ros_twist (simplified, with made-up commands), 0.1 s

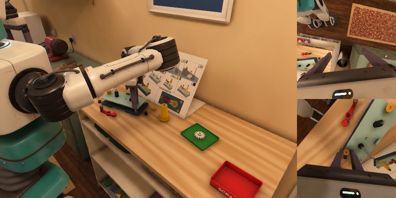R 487 -182 903, 0 0 -100, 93 36 0, 31. L 363 369 1133, 0 0 -100, 0 100 0, 128. Base. Camera -193 -625 1454, 74 40 -54, 46 -89 -3

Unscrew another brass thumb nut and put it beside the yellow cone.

right_twist: {linear: {x: 0.010, y: -0.003, z: -0.002}, angular: {x: 0.01, y: -0.01, z: -2.16}}
right_gripper: {position: 0.031}
left_twist: {linear: {x: 0.000, y: 0.000, z: 0.000}, angular: {x: 0.00, y: 0.00, z: 0.00}}
left_gripper: {position: 0.128}
cmd_vel: {linear: {x: 0.000, y: 0.000}, angular: {z: 0.00}}
